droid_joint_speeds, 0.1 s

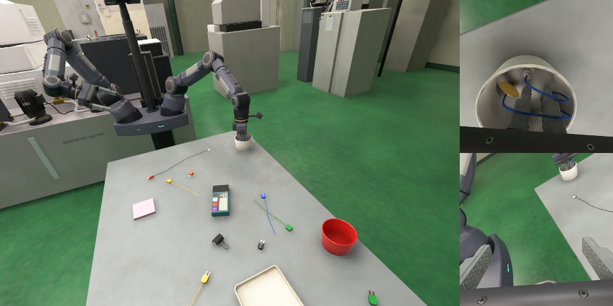R joints 1 12 -6 107 44 78 84, 386 -102 287, -7 89 -45, 94 -10 -33, 110. L joints 37 50 16 60 -30 61 -122, 562 489 28, 9 -4 -100, 96 -27 10, 12. Torso joints 531. Base. Camera 1496 272 601, -83 13 -54, 21 98 -8

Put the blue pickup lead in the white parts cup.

[0.00, 0.00, 0.00, 0.00, 0.00, 0.00, 0.00, 0.00, -0.02, -0.09, 0.02, -0.01, 0.02, 0.11, -0.01, 0.89, 0.000, 0.000, 0.000, 0.00]
